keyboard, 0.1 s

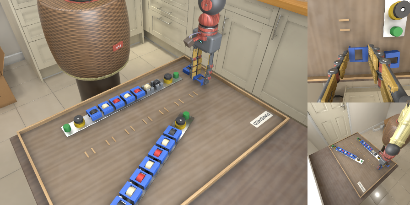R 168 550 752, -1 100 0, -60 0 80, 44. Base. Camera 599, -1 67 74, 100 2 0

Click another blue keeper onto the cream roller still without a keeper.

> a13 r7 s2 x9
